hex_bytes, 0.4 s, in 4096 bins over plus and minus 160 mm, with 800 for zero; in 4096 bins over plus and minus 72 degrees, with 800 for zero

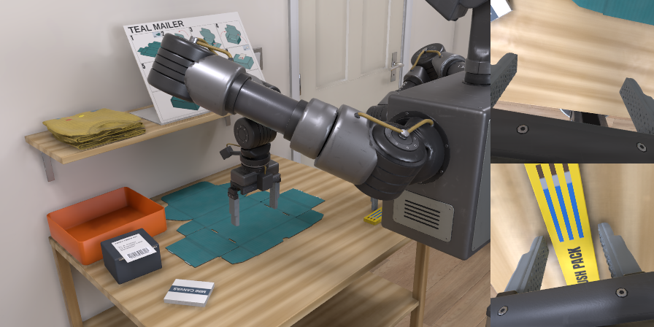R 383 698 1318, 0 100 0, -68 0 73, 54. L -6 539 1040, -5 100 7, 77 0 63, 110. Camera 714, -2 37 93, 100 6 0

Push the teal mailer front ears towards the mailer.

8078056477FF80181681AACB67BAE480883B7D45E8
